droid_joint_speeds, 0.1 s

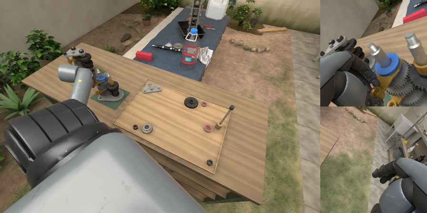R joints 5 135 -29 134 70 -17 63, 486 -380 331, 0 0 -100, 100 0 0, 96, tips 17 -13 122, 29 106 123, 6 107 125, -18 107 121. L joints -21 24 46 101 21 -60 19, 260 730 151, 8 8 -99, -52 -85 -10, 15, tips 16 -31 123, 25 -65 124, 6 -61 124, -14 -43 56. Torso joints 815. Base. Head 43 54. Camera 104 50 721, 43 40 -81, 68 -73 0

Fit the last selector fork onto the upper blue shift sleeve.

[0.00, 0.00, 0.00, 0.00, 0.00, 0.00, 0.00, 0.00, 0.000, 0.000, 0.000, 0.000, 0.000, 0.000, 0.000, 0.000, 0.000, 0.000, 0.000, 0.000, 0.00, 0.01, 0.00, 0.00, 0.01, -0.01, 0.00, 0.83, 0.000, 0.000, 0.000, 0.000, 0.000, 0.000, 0.000, 0.000, 0.000, 0.000, 0.000, 0.000, 0.000, 0.000, 0.000, 0.00, 0.00, 0.00]
